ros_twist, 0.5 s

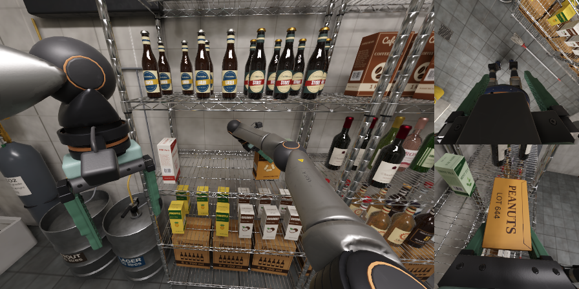R 418 -664 128, -44 -59 -67, -79 61 -1, 59. L 341 -67 249, 0 0 -100, 0 -100 0, 80. Camera 109 -62 472, 68 -61 -40, -66 -75 0

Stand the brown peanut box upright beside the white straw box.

right_twist: {linear: {x: 0.014, y: 0.018, z: 0.008}, angular: {x: -0.01, y: 0.01, z: 0.11}}
right_gripper: {position: 0.055}
left_twist: {linear: {x: 0.000, y: 0.000, z: 0.000}, angular: {x: 0.00, y: 0.00, z: 0.00}}
left_gripper: {position: 0.080}
